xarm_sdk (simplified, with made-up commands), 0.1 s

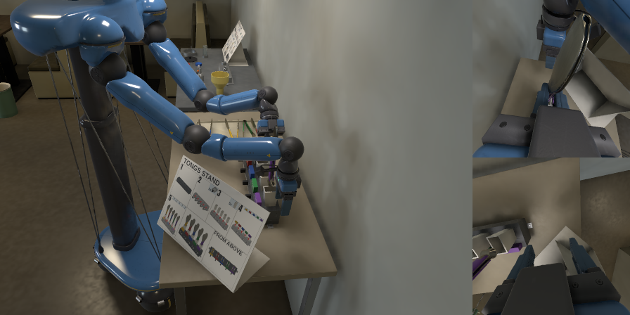R 693 -352 216, 0 0 -100, 25 -97 0, 71. L 644 -198 310, 19 -73 -65, -97 -24 -1, 15. Base. Camera 623 -1194 992, -9 81 -58, 99 14 4
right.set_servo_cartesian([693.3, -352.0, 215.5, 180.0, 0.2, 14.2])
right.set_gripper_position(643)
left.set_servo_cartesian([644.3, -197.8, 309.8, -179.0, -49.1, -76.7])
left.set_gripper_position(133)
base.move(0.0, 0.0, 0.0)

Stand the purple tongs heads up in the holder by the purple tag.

right.set_servo_cartesian([692.7, -351.5, 216.3, 180.0, 0.2, 14.3])
left.set_servo_cartesian([649.9, -198.7, 302.2, -179.8, -49.8, -76.5])
left.set_gripper_position(65)
